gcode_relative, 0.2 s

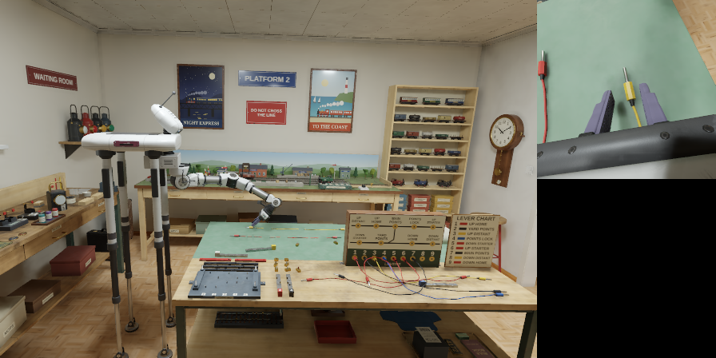R 727 -20 38, -69 15 -70, 21 98 0, 37. Base. Camera 429 -2039 766, 19 96 -20, 98 -19 3

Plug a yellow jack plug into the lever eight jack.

G91 G1 X-2.2 Y1.4 Z-3.3 A0.0 B0.0 C1.2 S22.6
